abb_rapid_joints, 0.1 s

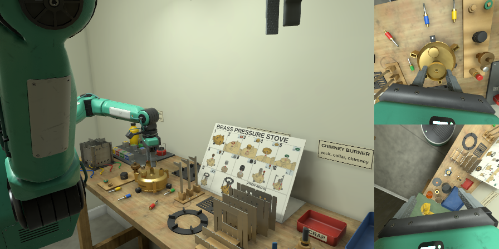R joints 2 147 6 66 -37 115 -149, 402 -532 602, 0 0 -100, 65 76 0, 110. L joints 102 47 -101 115 -84 85 -125, 518 199 117, 0 0 -100, 20 98 0, 49. Torso joints 601. Base. Camera 36 -802 548, 55 80 -23, 82 -57 -4
T_ROB_R: MoveAbsJ [2.4,146.8,6.1,65.8,-36.9,115.4,-148.8], vmax, fine, tool0;
T_ROB_R: g_MoveTo 110.0;
T_ROB_L: MoveAbsJ [102.1,47.1,-100.8,115.0,-83.5,85.0,-124.9], vmax, fine, tool0;
T_ROB_L: g_MoveTo 48.8;
Set_torso [600.8];
Set_base [0.0,0.0,0.0];

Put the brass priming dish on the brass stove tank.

T_ROB_L: MoveAbsJ [101.6,47.1,-101.0,115.1,-84.1,84.6,-124.8], vmax, fine, tool0;
T_ROB_L: g_MoveTo 40.6;
Set_base [0.1,0.0,0.0];
